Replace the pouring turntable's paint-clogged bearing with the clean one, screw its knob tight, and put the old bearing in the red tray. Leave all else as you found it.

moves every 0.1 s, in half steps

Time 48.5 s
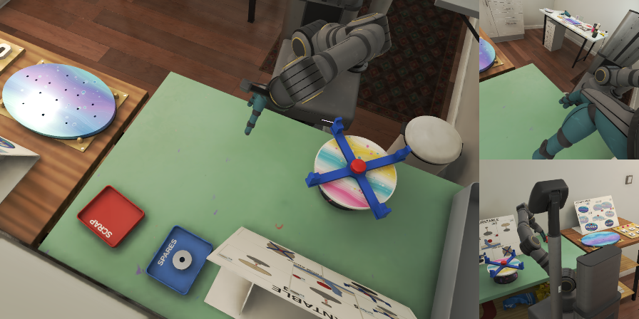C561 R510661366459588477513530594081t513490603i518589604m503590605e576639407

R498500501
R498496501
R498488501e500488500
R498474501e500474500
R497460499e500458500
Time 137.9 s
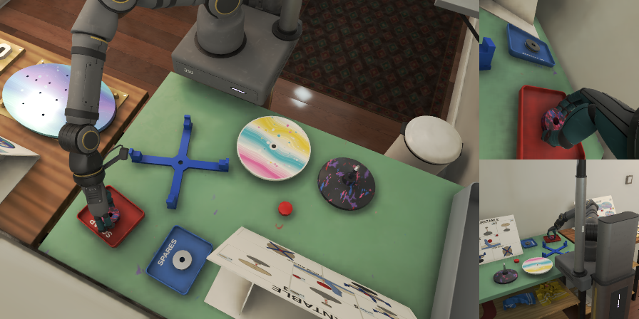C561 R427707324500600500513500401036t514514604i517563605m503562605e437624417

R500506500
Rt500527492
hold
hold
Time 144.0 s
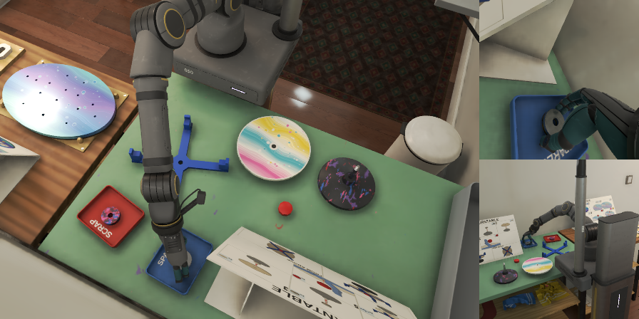C561 R473707297500600500517500401051t513508605i517570605m503572605e463623392

Rt500504500i500495500m500495500
Rt500504500i500495500m500495500
Rt500504500i500495500m500495500
Rt500504500i500495500m500495500
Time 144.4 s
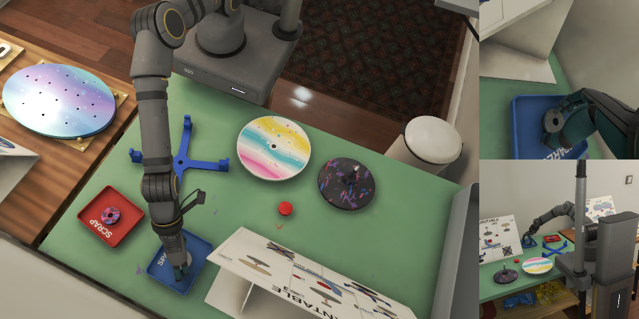C561 R472707297500600500517500401042t513512605i517565605m503567605e463623392

Rt500499500i500495500m500495500
Ri501500500m500495500
Rm500495500
Ri500501500m500495500
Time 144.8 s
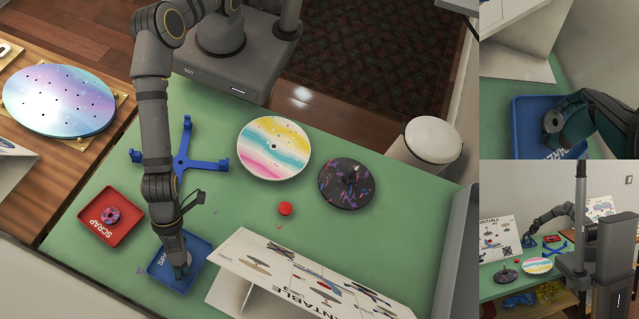C561 R472707297500600500517500401041t513510605i518564605m503562606e463624392

Rt500508499i500495499m500498499
Rt501521496i499486497m500495498
Rt502533491i499479494m500491496
Rt503534490i499479494m501489497
R498494501t503534489i499477493m501488496
R498486501
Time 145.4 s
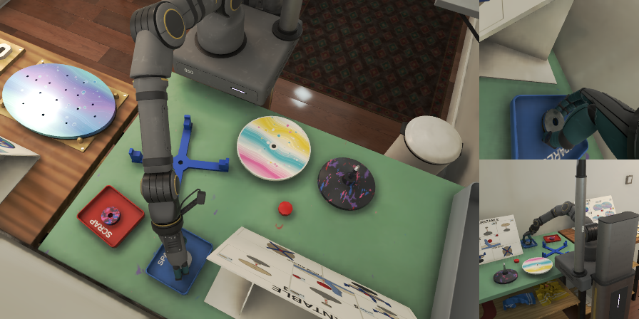C561 R473708297500600500517500401036t513513604i518562605m503561605e463623392

R498468501m500487496e493486507
R500444500
R500430500
R500432500
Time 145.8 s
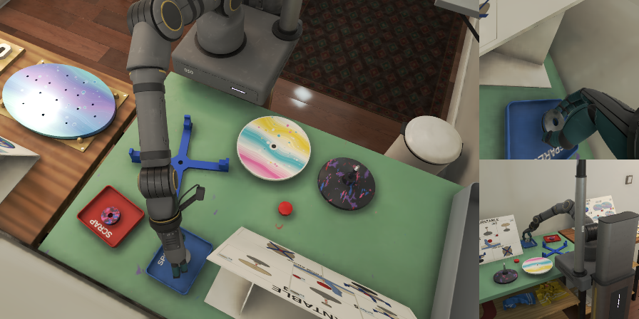C561 R472700297500600500517500401035t513513604i517562605m502561605e462620394

R500450500
R498472501
hold
hold
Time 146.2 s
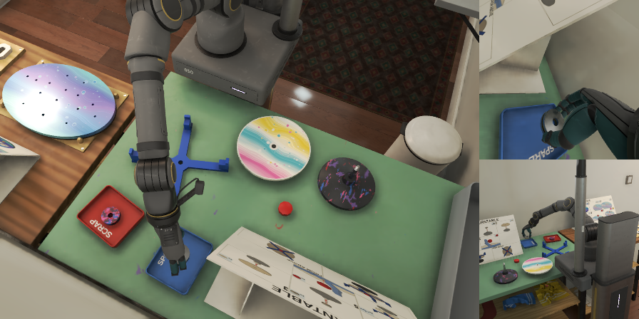C561 R473694297500600500517500401035t513513604i517562605m502561605e462616395

hold
R501484502500498500500
R504466502500496500500
R508434504500492500500
